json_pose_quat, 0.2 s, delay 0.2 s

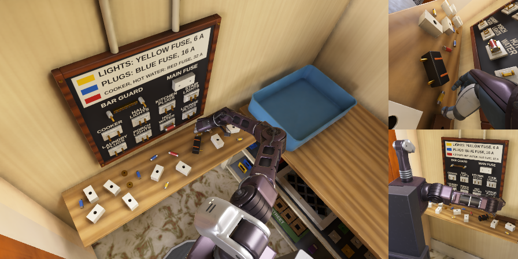R 456 -470 843, 26 -19 -95, 59 81 -1, 26, tips 12 13 104, 13 66 105, 5 37 62, -8 34 56, -18 33 50. Base. Camera 95 136 1906, 31 -46 -83, -76 -65 8
{"arm": {"position": [0.456, -0.470, 0.843], "rotation": [0.154, 0.305, 0.938, -0.054], "gripper": 0.026, "thumb": [0.012, 0.013, 0.104], "index": [0.013, 0.066, 0.105], "middle": [0.005, 0.037, 0.062], "ring": [-0.008, 0.034, 0.056], "little": [-0.018, 0.033, 0.050]}, "base": [0.000, 0.000, 0.000]}

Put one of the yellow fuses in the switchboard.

{"arm": {"position": [0.457, -0.469, 0.831], "rotation": [0.105, 0.267, 0.957, -0.032], "ring": [-0.009, 0.034, 0.056], "little": [-0.018, 0.033, 0.051]}}
